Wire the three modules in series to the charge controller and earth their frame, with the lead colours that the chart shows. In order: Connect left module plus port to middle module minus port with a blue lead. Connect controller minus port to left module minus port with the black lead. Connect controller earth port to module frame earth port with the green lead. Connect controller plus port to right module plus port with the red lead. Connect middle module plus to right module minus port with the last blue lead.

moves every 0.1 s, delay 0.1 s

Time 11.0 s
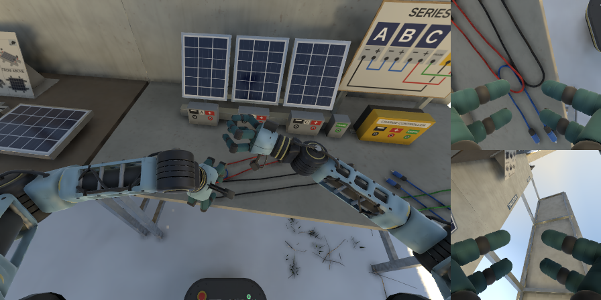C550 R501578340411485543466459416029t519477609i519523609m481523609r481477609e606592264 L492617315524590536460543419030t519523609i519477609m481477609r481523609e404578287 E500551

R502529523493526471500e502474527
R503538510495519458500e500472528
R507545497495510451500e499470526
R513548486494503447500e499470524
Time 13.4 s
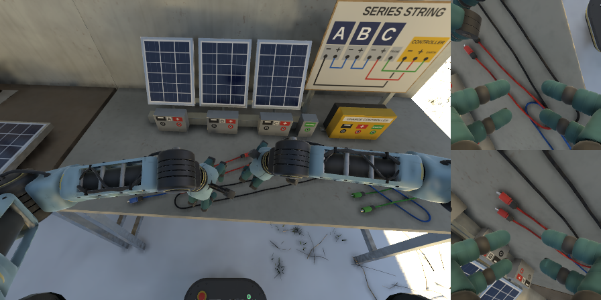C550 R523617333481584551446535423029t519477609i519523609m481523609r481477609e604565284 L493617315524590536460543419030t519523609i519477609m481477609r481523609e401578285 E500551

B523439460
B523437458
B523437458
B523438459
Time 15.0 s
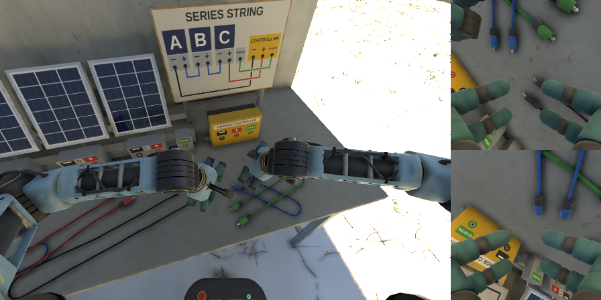C550 R523616332481584551446535423029t519477609i519523609m481523609r481477609e607565284 L492617315524590536460543419030t519523609i519477609m481477609r481523609e404578287 E500551

hold
hold
hold
hold
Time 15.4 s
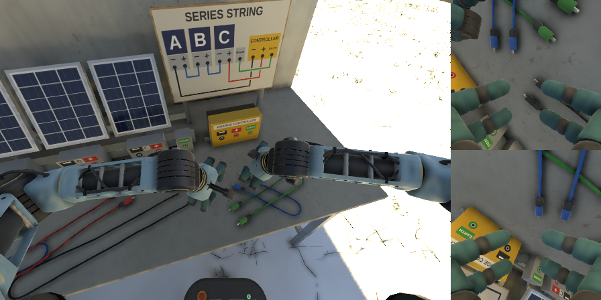C551 R523617332481584551446534423029t519477609i519523609m481523609r481477609e606565284 L492617315524590536459543419030t519523609i519477609m481477609r481523609e404578287 E500551

R499505500495501498500
R499511501489502497500
R499520504480503494500
R499526505474504492500
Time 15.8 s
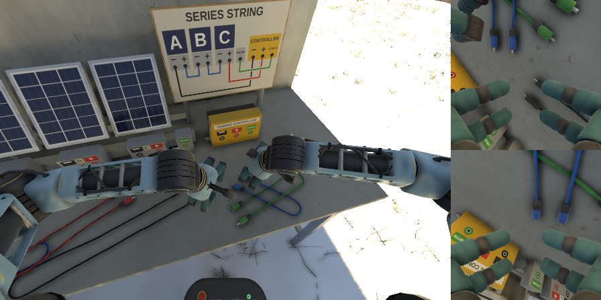C550 R523619333484588544445529421029t519477609i519523609m481523609r481477609e605566286 L492617315524590536460543419030t519523609i519477609m481477609r481523609e404578287 E500551

R498529505471505491500
R497528504472505491500
R497522502477504492500
R498515501484503494500
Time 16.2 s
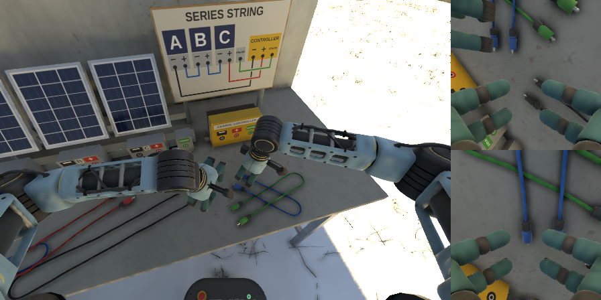C551 R523630334496599511443507418029t519477609i519523609m481523609r481477609e595567293 L492617315524590536460543419030t519523609i519477609m481477609r481523609e404578287 E500551

R500508500491502496500
hold
hold
hold
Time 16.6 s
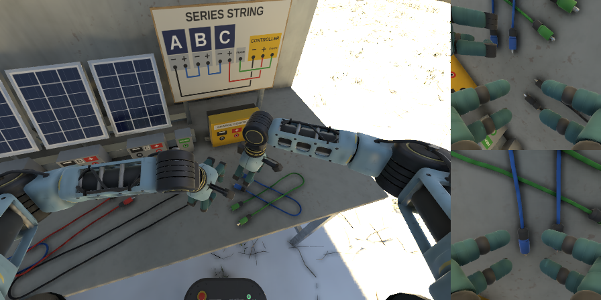C550 R522633334500600500441500419029t519477609i519523609m481523609r481477609e588569296 L492617315524590536460543419030t519523609i519477609m481477609r481523609e404578287 E500551

hold
hold
R500500499
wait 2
R502509500500496500500
R503519500500493501500i500499500m500499500r500501500
R504523500500493501500t500503499i500495498m500495498r500505498
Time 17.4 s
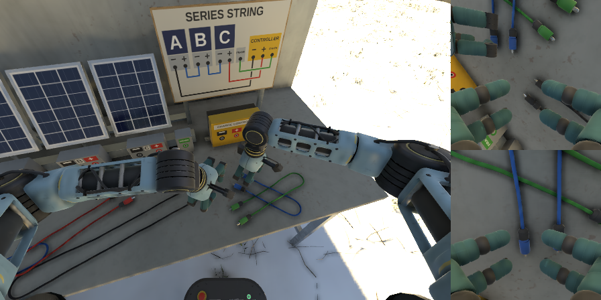C550 R523634334500600500442500418029t519477609i519523609m481523609r481477609e588569296 L492617315524590536460543419030t519523609i519477609m481477609r481523609e404578287 E500551

R503522500501495500500t500501500i500499500m500499500r500501500
R502519499501497500500t500504498i500494497m500494497r500506497
R500517499t500505501i500496501m500496501r500504501
R500511499t500504501i500496501m500496501r500504501
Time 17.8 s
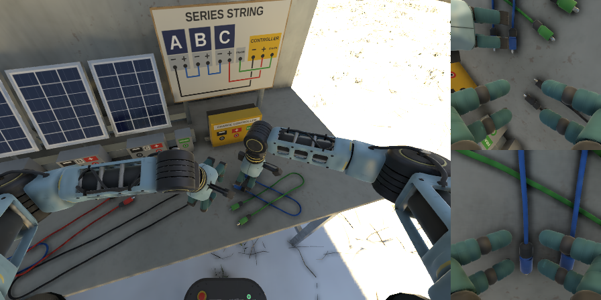C551 R524643335500600500448500414025t519479608i519520608m481520608r481480608e587572295 L492617315524590536460543419030t519523609i519477609m481477609r481523609e404578287 E500551

Rt500504501i500496502m500496502r500504502
Rt500504501i500496501m500496501r500504501
Rt500505500i500496500m500495500r500505500
Rt500505500i500495500m500500501r500500501
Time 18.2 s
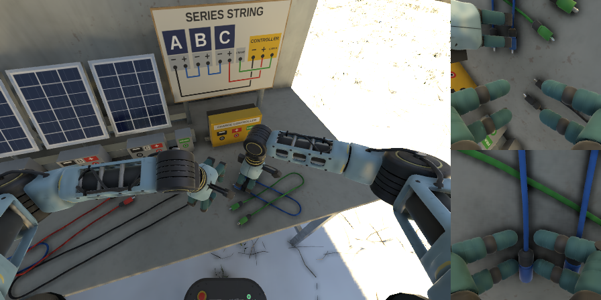C550 R524645335500600500449500414013t519485609i519515609m481515609r481485609e587573295 L492617315524590536460543419030t519523609i519477609m481477609r481523609e404578287 E500551

Rt500505500i500495500m500501500r500499500
Rt500505500i500495500
Rt500504500i500496500
Rt500504501i500496501
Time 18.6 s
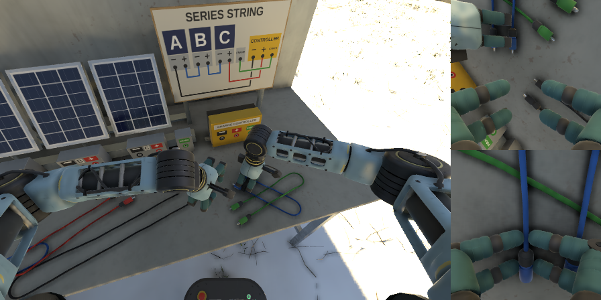C550 R524645335499600501449500414003t519491609i519510608m481514609r481486609e587573295 L492617315524590536460543419030t519523609i519477609m481477609r481523609e404578287 E500551

Rt500503498i500494497m500494497r500506497
Rt500510491i500483486m500482487r500518487
Rt500516483i500476473m500475475r500525475
Rt500517482i500476471m500475473r500524473
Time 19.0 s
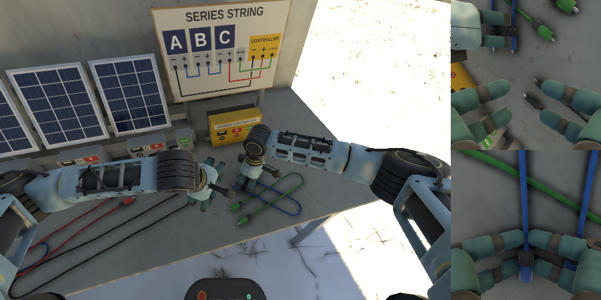C550 R524645335500600500449500414001t519492609i519509609m481514608r481486608e587573295 L492617315524590536460543419030t519523609i519477609m481477609r481523609e404578287 E500551

R500500498i500476472
R500492499i500477473
R501482500 L502500500
R504474506 L510503503496500503500
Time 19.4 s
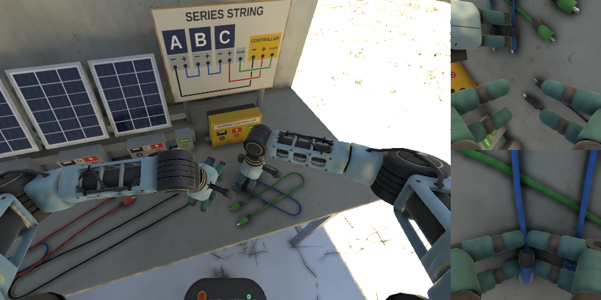C550 R524645335500600500449500414000t519493607i519508607m481512607r481488607e587573295 L492617315524590536460543419030t519523609i519477609m481477609r481523609e404578287 E500551

R509473514 L520508506492501506500
R516477527 L534514512486502510500
R523482536e497487506 L544520516482503512500
R524486539e495488506 L548526516481503513500
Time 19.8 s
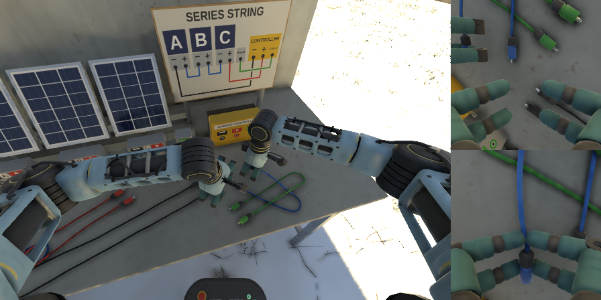C550 R528635342500600500449500414000t519493607i519508607m481512607r481488607e589570296 L501621318516596525455529415030t519523609i519477609m481477609r481523609e414579293 E500551

R523488537 L546530514482503512500
R517490529 L536528510486502510500
R512492520 L525522506491501506500
R506495510 L512513503496501503500
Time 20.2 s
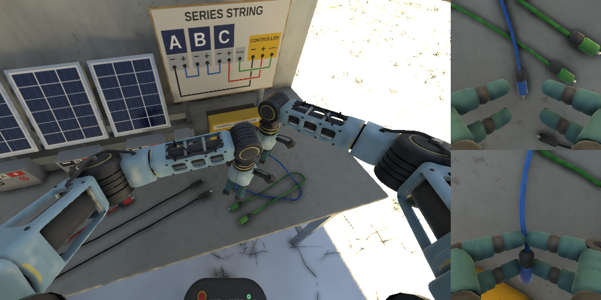C551 R535631354499600500449499414000t519493607i519508607m481512607r481488607e586566297 L515631323502600503450503413030t519523609i519477609m481477609r481523609e439580298 E500551

R502497504
L500501500500500500500
L499500499
hold
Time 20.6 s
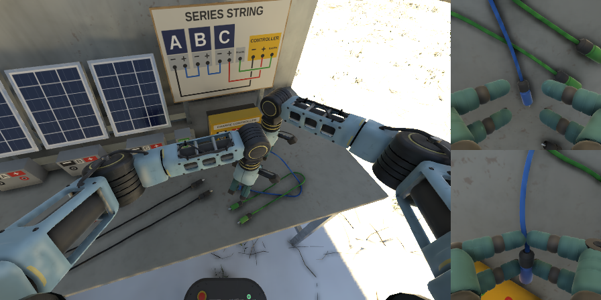C551 R536630356499600500449500414000t519493607i519508607m481512607r481488607e585565298 L517633323500600500450500414030t519523609i519477609m481477609r481523609e445580298 E500551

hold
hold
R499499498
R498499498
hold
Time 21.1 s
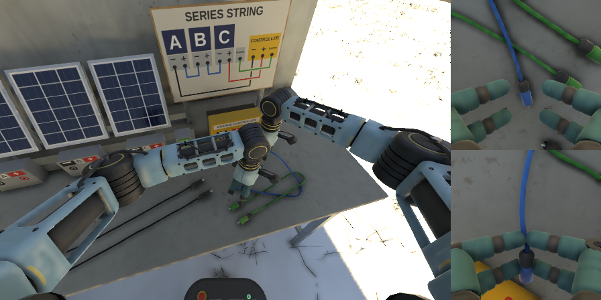C551 R536630356500600500449500414000t519493607i519508607m481512607r481488607e586565298 L517633323500600500450500413030t519523609i519477609m481477609r481523609e445580298 E500551

hold
Rt500516484i500477474
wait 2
L499505500500495500500
L499510501500489500500
L499515502500484500500
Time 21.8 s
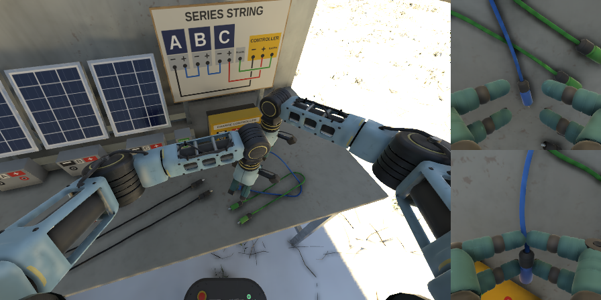C551 R536630356500600500449500414000t519493607i519507607m481512607r481488607e585565298 L517634323500600500451500413030t519523609i519477609m481477609r481523609e445580298 E500551

L500517502500483500500t500499500i500501500m500501500r500499500
L500517501500486500500t500497498i500505498m500505498r500495498
L499516500500491499500t500499500i500501500m500501500r500499500
L499516499501495499500t500496498i500506497m500506497r500494497
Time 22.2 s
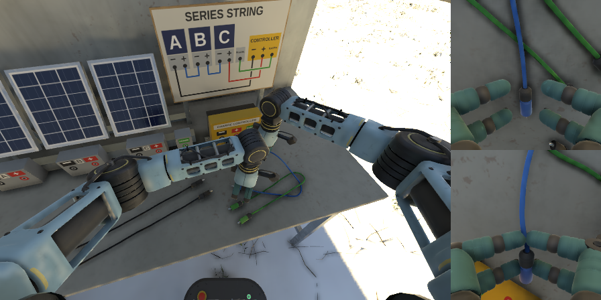C551 R536630356500600500449500414000t519493607i519507607m481512607r481488607e585565298 L518640324499600499469499405027t519522609i519478609m481478609r481522609e446583297 E500551

L499514499t500500501i500500501m500500501r500500501
L499509499i500499501m500499501r500501501
hold
L499502499
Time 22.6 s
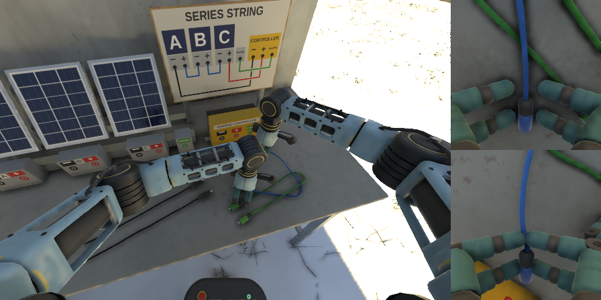C551 R536630356500600500449500414000t519493607i519507607m481512607r481488607e585565298 L518645325500600500473500404023t519520608i519481608m481481608r481519608e447585295 E500551

R500500499 Lt500496501i500504501m500504501r500496501
hold
Lt500496501i500504501m500504501r500496501
Lt500495500i500505500m500505500r500496500
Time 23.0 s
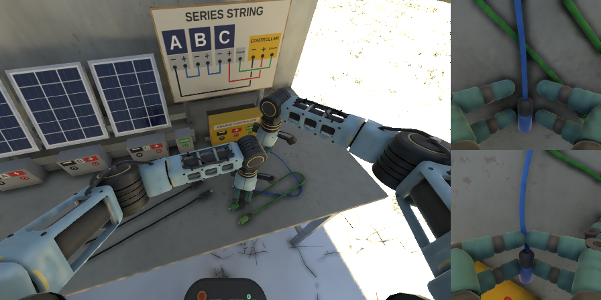C550 R536631356500600500449500414000t519493607i519507607m481512607r481488607e585565298 L518645325501600500473500404018t519517609i519482609m481483609r481517609e447585296 E500551

Lt500495500i500505500m500505500r500496500
Lt500495500i500505500m500502500r500498500
L499502499t500496501i500504501m500499501r500501501
Lt500496501i500504501
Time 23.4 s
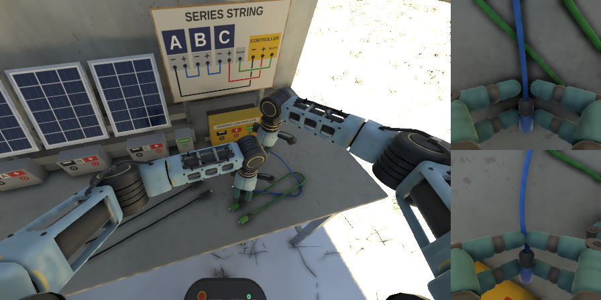C550 R536631356500600500449500414000t519493607i519507607m481512607r481488607e585565298 L518645325500600500473500404007t519511608i519488609m481486609r481515608e447585296 E500551

Lt500496501i500504501
Lt500495500i500505500
Lt500499500i500501500m500501500r500499500
Lt500492493i500512490m500513491r500487491
Lt500486486i500521479m500522480r500478480
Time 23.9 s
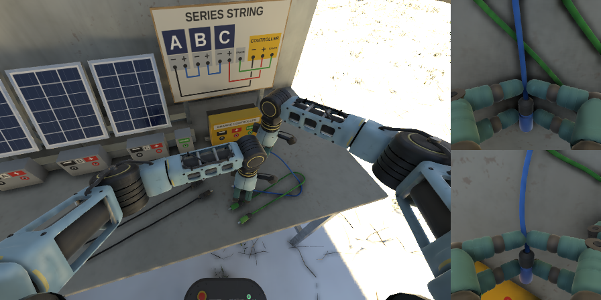C550 R536630356500600500449500414000t519493607i519507607m481512607r481488607e586565298 L518645325501600500473501404002t519508610i519490610m481485609r481516609e447585296 E500551

Lt500482481i500525470m500525472r500475472
L499499499
L499489499t500483483i500524472m500523474r500476474
L499478499i500524473m500523475
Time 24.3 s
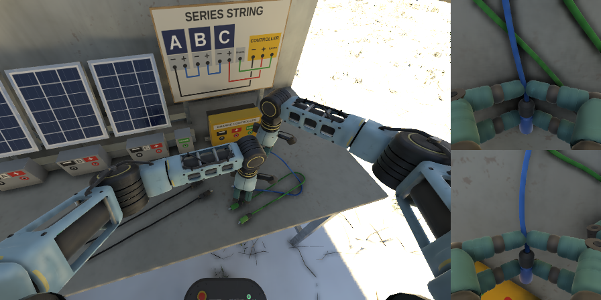C551 R536630356500600500449500414000t519493607i519507607m481512607r481488607e585565298 L518645325500600500473500404000t518507607i519492607m481489607r481513607e446585295 E500551

L499471499e499488507
L499471499e499487507
L499480499
L499490499
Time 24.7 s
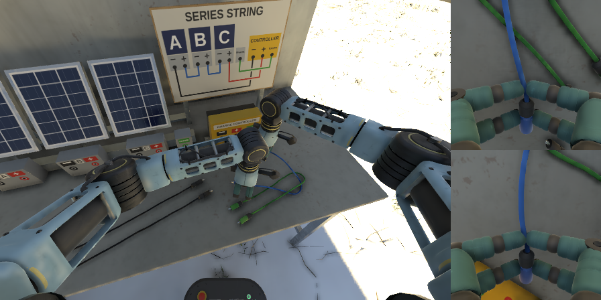C551 R536631356500600500449500414000t519493607i519507607m481512607r481488607e586565298 L518637325500600500473501404000t518507607i519492607m481489607r481513607e446582297 E500551

hold
hold
hold
hold
R493498497 L489498502
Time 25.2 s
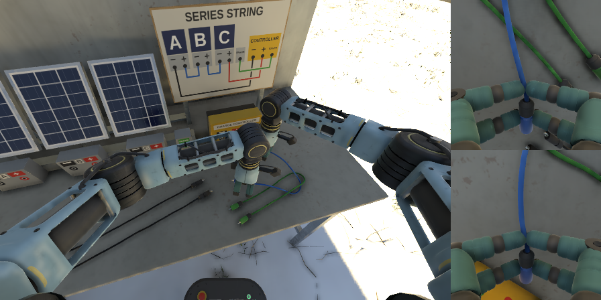C551 R536631356500600500449500414000t519493607i519507607m481512607r481488607e585565298 L517634325500600500473500404000t518507607i519492607m481489607r481513607e445581298 E500551

R487497495 L477496505
R477495493 L460492510
R470492490 L448489513500501500500
R467484486502505499500 L440480514502507499500
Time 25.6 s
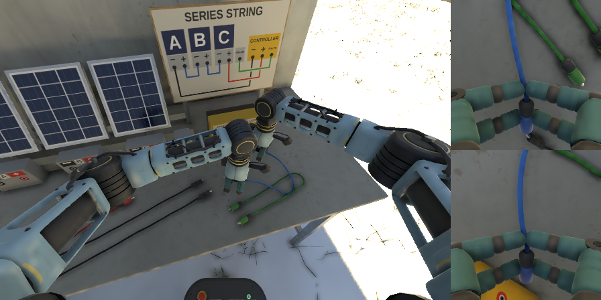C551 R532630355499600500449500414000t519493607i519507607m481512607r481488607e583565298 L510633327500600500473500404000t518507607i519492607m481489607r481513607e439581298 E500551

R469475481506511499500 L440470512506514499500
R479461475511520500500 L452456505511526498500
R489451471515527501500e520481496 L467446498516535498500e454473494
R498449469518532502500 L480445494519542500500
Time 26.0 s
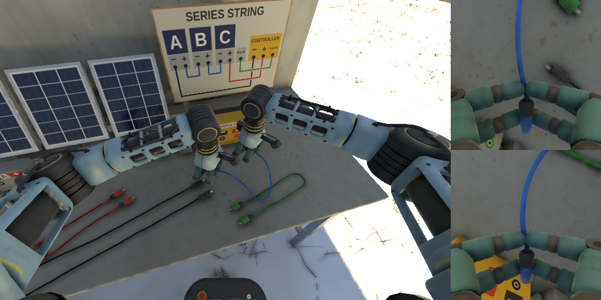C551 R522619348501600510435508424000t519493607i519507607m481512607r481488607e583563299 L489621331504599509453510412000t518507607i519492607m481489607r481513607e420577295 E500551

R501455468518533503500 L487451492521544502500
R501467468518534505500 L489464492521544505500
R500478469518533506500 L490476493522543507500
R500488471517531507500 L490488493521540509500
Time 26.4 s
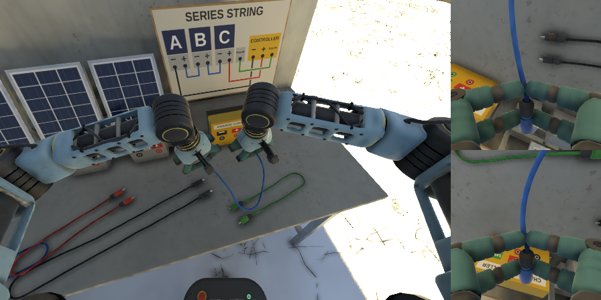C550 R521604338505595532410518460000t519493607i519507607m481512607r481488607e590557297 L484604330513594531415527454000t518507607i519492607m481489607r481513607e406568293 E500551

R499495473516528507500 L492495493520535509500
R500499479513522506500 L494499494516528509500
R500500484509516505500 L496500495511520507500
R500500491505509503500 L498500497506511504500
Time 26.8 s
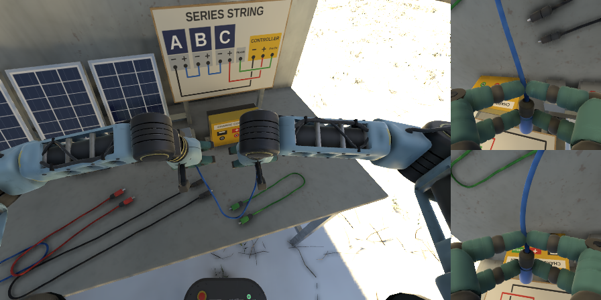C550 R521602330510588546402516492000t519493607i519507607m481512607r481488607e591559297 L482602328519587545403523495000t518507607i519492607m481489607r481513607e398565287 E500551

hold
hold
hold
hold
hold
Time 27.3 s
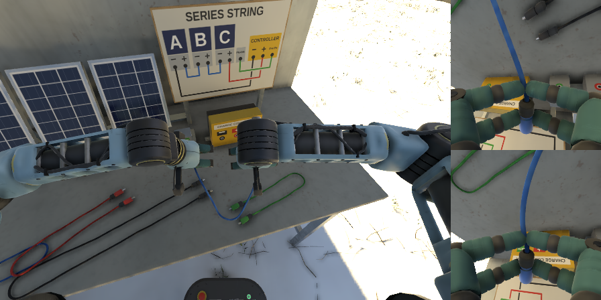C550 R521602328512587549401513500000t519493607i519508607m481512607r481488607e590560297 L481602328520586547402520506000t518507607i519492607m481489607r481513607e396565286 E500551

hold
R501500499 L501499499
hold
hold
R501499498
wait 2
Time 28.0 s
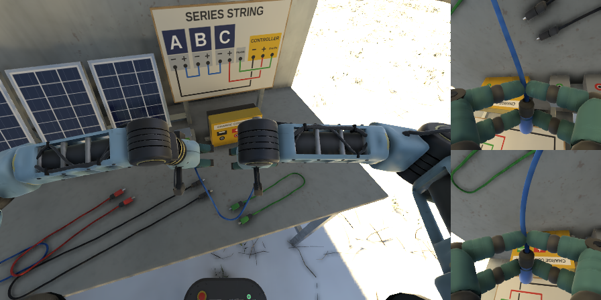C550 R521602328512587549401513500000t519493607i519508607m481512607r481488607e591560297 L481602328520586547402520506000t518507607i519492607m481489607r481513607e396565286 E500551

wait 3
B500501500
B500502501
B500503501
B500504501
